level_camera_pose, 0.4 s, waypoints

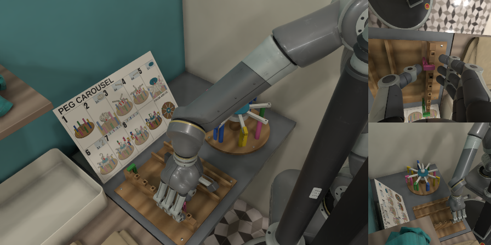R -40 759 429, -11 99 -13, -64 -17 -75, 38, tips 0 -32 176, 30 30 178, 0 30 178, -30 30 178. Base. Camera 847, -3 71 70, 100 4 0
R490690357489599487436483425038t500500500i500500500m500500500r500500500 B500500500

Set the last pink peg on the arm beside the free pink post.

R490690357489599487436483425030t500507500m500495501
